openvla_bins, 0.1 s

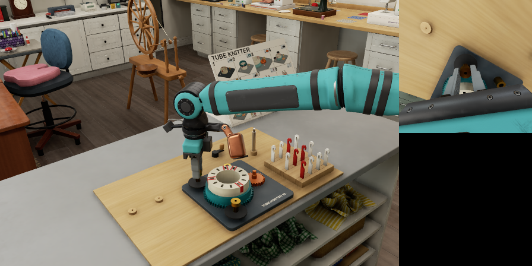R -6 112 1078, 5 88 47, 21 -46 86, 23. Camera 674, -5 -88 -46

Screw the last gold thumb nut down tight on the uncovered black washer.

128 127 128 126 91 109 89
